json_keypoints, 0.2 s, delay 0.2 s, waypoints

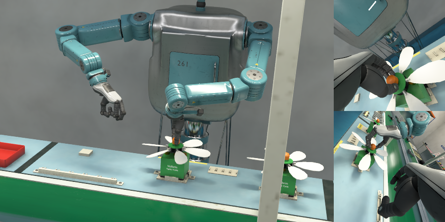R 407 -238 202, 1 0 -100, 47 88 0, 22, tips 16 21 107, 17 73 107, 7 43 74. L 373 -4 145, 0 -1 -100, 97 24 -1, 19, tips 16 -30 124, 24 -64 125, 6 -65 125. Base. Camera 2046 339 810, -93 -21 -31, -24 97 5
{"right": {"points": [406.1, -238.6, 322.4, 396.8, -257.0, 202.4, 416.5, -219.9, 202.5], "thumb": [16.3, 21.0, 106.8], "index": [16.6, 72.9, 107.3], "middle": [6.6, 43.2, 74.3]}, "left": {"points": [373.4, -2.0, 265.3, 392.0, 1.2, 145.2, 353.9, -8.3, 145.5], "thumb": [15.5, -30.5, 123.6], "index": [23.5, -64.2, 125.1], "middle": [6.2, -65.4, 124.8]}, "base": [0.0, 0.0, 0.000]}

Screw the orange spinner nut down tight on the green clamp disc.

{"right": {"points": [406.0, -238.4, 322.5, 396.8, -256.8, 202.4, 416.6, -219.5, 202.6], "thumb": [16.3, 21.1, 106.8], "index": [16.5, 72.9, 107.3], "middle": [6.6, 43.2, 74.5]}, "left": {"points": [372.8, -1.5, 265.7, 384.7, 0.6, 145.6, 360.5, -5.5, 145.7], "thumb": [14.1, -35.0, 122.5], "index": [23.4, -61.9, 124.1], "middle": [6.2, -62.9, 124.0]}, "base": [-0.3, 0.0, 0.000]}
